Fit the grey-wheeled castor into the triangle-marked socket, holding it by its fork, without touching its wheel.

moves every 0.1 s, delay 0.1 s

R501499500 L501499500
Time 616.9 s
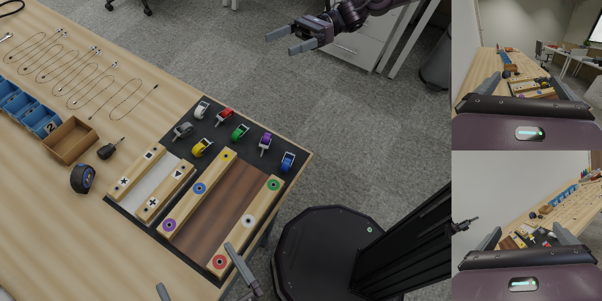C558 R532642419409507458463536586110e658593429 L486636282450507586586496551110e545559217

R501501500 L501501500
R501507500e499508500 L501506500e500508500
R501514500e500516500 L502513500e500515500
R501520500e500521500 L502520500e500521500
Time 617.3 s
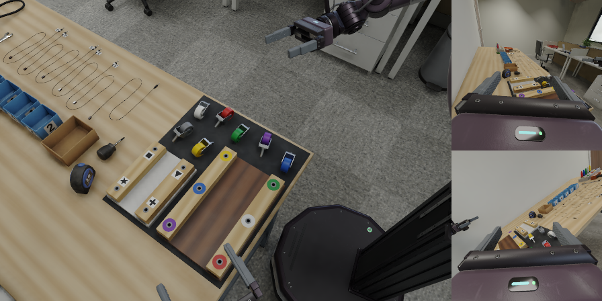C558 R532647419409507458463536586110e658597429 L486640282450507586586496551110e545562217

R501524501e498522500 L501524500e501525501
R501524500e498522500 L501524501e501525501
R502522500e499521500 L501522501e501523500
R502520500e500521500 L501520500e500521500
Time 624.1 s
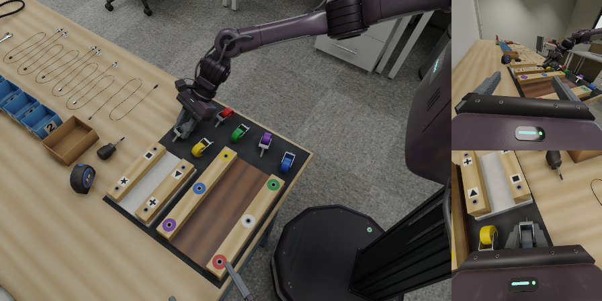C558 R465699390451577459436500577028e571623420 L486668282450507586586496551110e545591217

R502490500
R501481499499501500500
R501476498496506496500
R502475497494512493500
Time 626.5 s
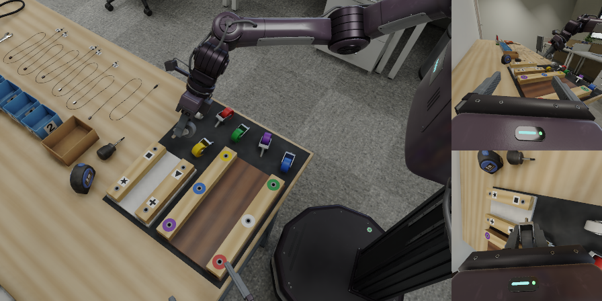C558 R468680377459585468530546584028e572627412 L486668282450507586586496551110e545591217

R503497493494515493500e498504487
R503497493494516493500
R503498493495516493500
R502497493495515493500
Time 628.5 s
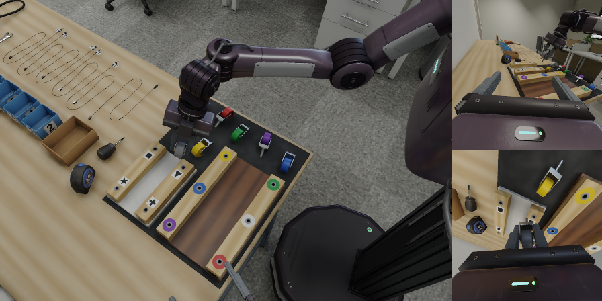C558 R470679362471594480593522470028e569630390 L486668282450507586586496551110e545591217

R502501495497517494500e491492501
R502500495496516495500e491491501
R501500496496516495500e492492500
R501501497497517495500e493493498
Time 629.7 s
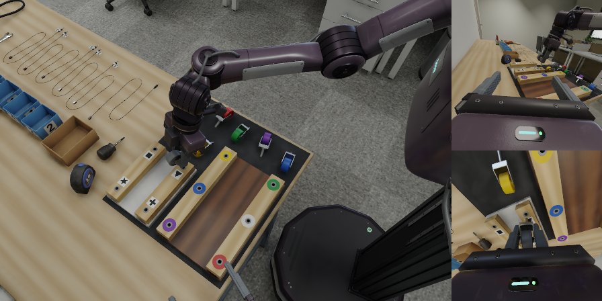C558 R469684358478597486557501418028e562623390 L486668282450507586586496551110e545591217

R502502500500500500500
hold
hold
hold
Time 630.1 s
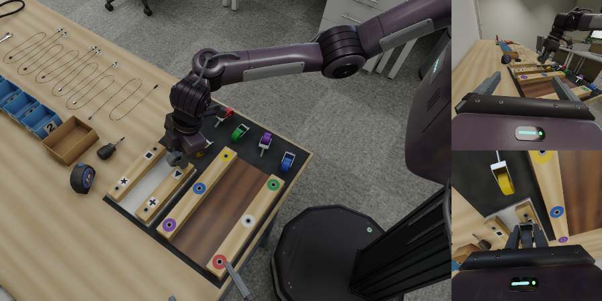C558 R469684358478597486557501418028e562623390 L486668282450507586586496551110e545591217

R502500501
R502503501499501500500
R502504502
R502504501
R502504501
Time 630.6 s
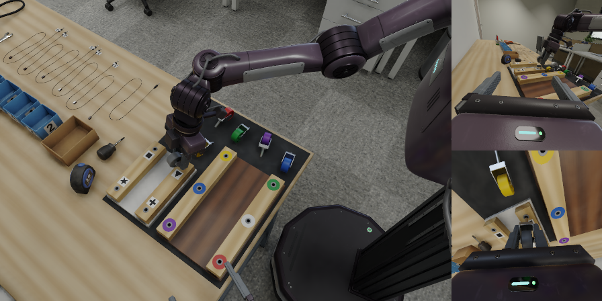C558 R469686358478597485556500417028e562623390 L486668282450507586586496551110e545591217

R502504500
R501504500
R501505500
R501507500
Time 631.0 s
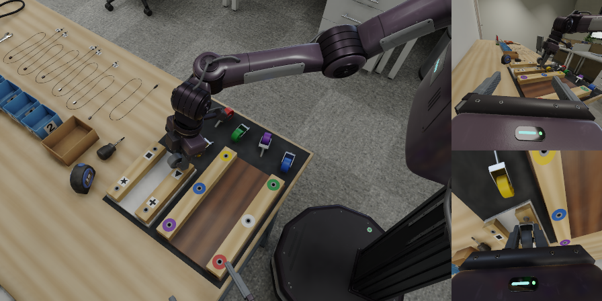C558 R469688358478597485556500417028e562623390 L486668282450507586586496551110e545591217

R501506500
R501505500500500501500
R501506500
R501504500
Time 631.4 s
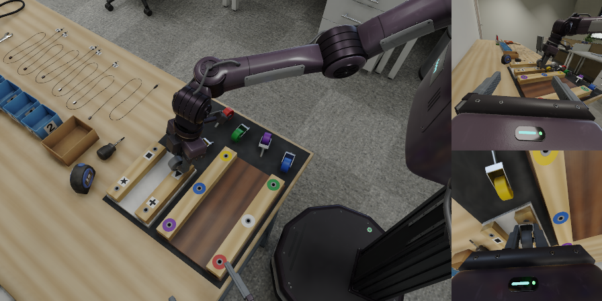C558 R469691358478597486556500417028e562623390 L486668282450507586586496551110e545591217

R501505500
R501507500
R501508500
R501505500
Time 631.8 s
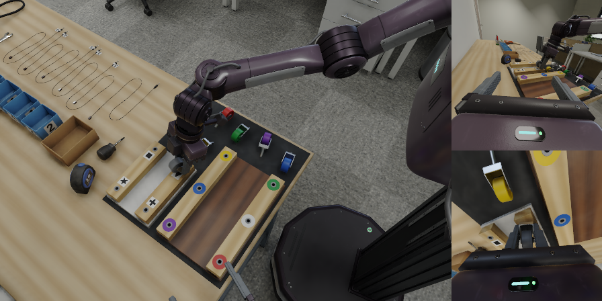C558 R469693358478597486556500417028e562623390 L486668282450507586586496551110e545591217

hold
hold
R501500500
R501497500
hold
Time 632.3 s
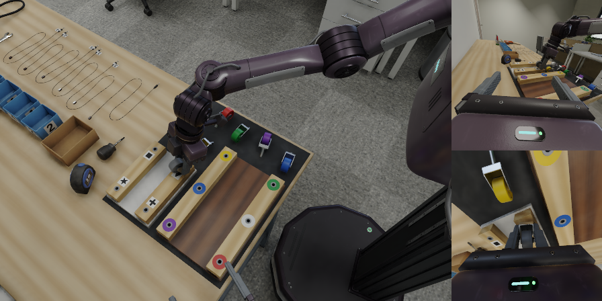C558 R469693358478597486556500417028e562623390 L486668282450507586586496551110e545591217

R501496500
hold
hold
hold
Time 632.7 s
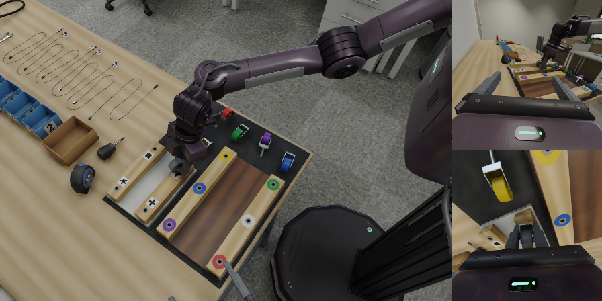C558 R469693358478596486556500417028e563623390 L486668282450507586586496551110e545591217

R502499501
R502501501500500500526
hold
hold
hold
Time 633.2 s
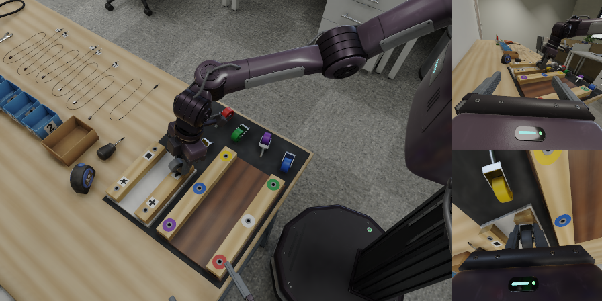C558 R469693358478597486556500417036e562623390 L486668282450507586586496551110e545591217

hold
hold
R502499500
Re493491503
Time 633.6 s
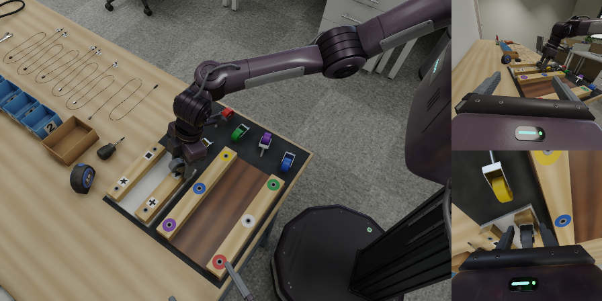C558 R469694358478597486556500417054e562623390 L486668282450507586586496551110e545591217

Re489485506
Re488482505
Re488481503
Re489482502
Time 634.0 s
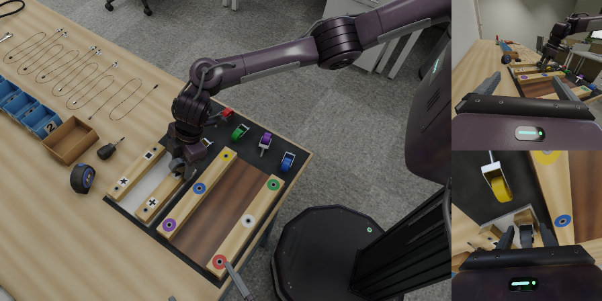C558 R469694358478597486556501417054e558617393 L486668282450507586586496551110e545591217

Re489483500
Re490482499
Re491483497
Re492484496
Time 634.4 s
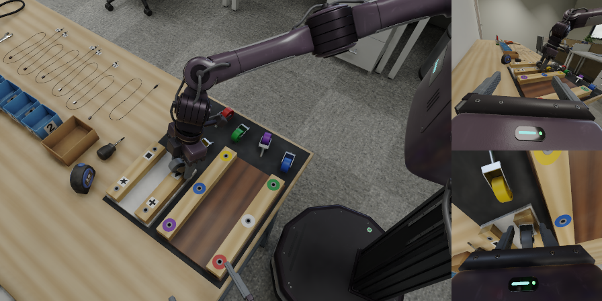C558 R469694358478597486556501417054e554611394 L486668282450507586586496551110e545591217

Re493485495
Re494486495
Re494487495
Re495487495
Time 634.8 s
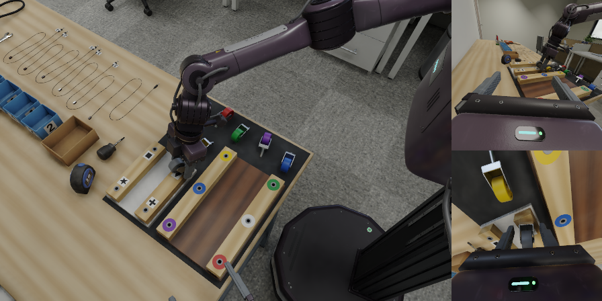C558 R469694358478596486556500417054e552605394 L486668282450507586586496551110e545591217

Re496488495
Re496489494
R503494501
R504487501
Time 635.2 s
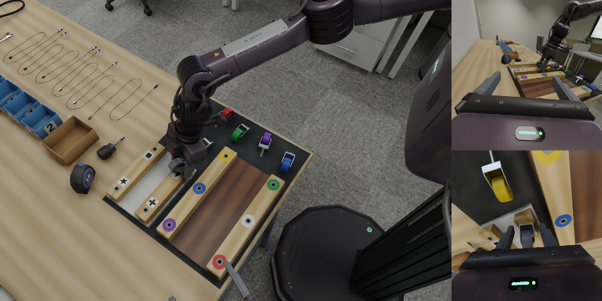C558 R469693358478597486556500417054e550601394 L486668282450507586586496551110e545591217

R506480503e499490515
R507475504e500489518
R508471504e500487517
R509467503
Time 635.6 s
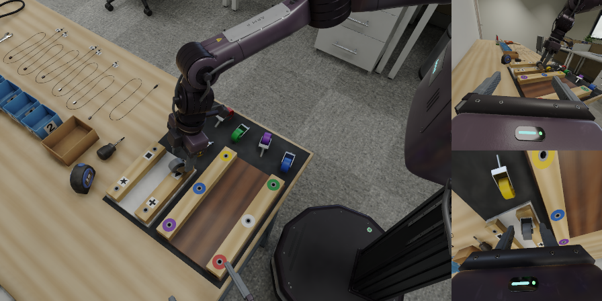C558 R472681360478596486556501417054e550596404 L486668282450507586586496551110e545591217

R513467502
R516468502
R519474501e504488518
R520481499e504491515
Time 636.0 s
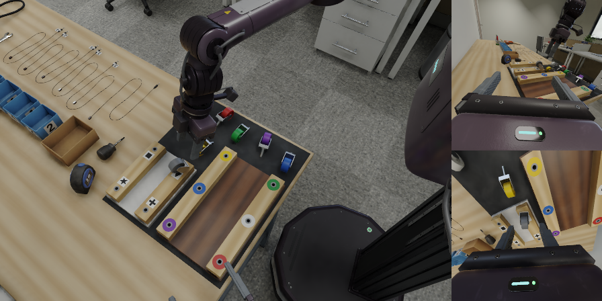C558 R479668360478596486556501417054e552591413 L486668282450507586586496551110e545591217

R516489499e503496509
R507495499
hold
hold
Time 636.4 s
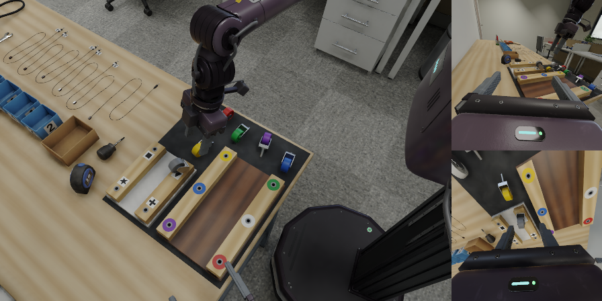C558 R481666359478596486556500417054e553590416 L486668282450507586586496551110e545591217

R502500501
hold
hold
R502499501
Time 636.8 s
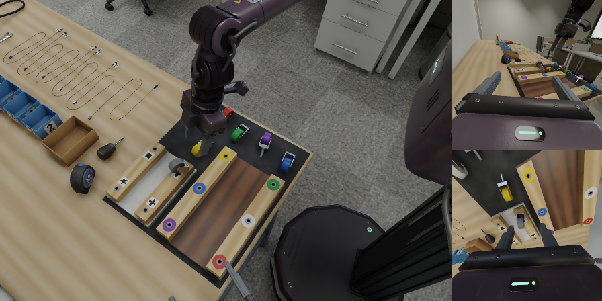C558 R481667360478597486556500417054e553590416 L486668282450507586586496551110e545591217

hold
hold
hold
hold
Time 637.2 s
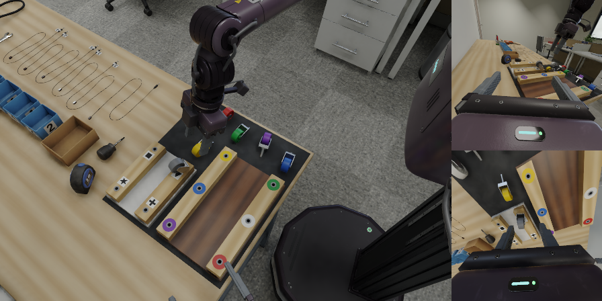C558 R481667360478597486556500417054e553590416 L486668282450507586586496551110e545591217

hold
hold
hold
hold
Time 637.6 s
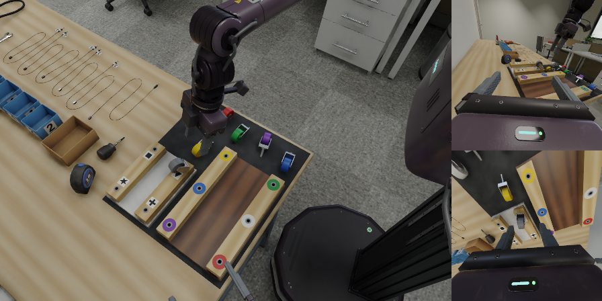C558 R481667360478597486556500417054e553590416 L486668282450507586586496551110e545591217

done
